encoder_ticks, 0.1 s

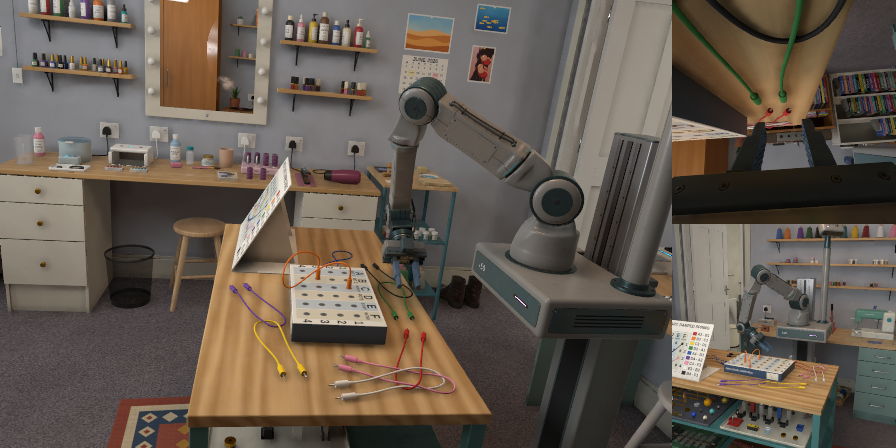R joints 27 57 -23 121 57 73 -8, 335 -111 867, 4 82 -57, -100 4 -1, 38. Torso joints 590. Base. Camera 774 1093 1393, -18 -94 -29, -98 16 9
2350,2695,1787,3421,2698,2882,1958,38,590,0,0,2048

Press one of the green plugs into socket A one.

2349,2695,1787,3422,2700,2879,1958,38,589,0,0,2048
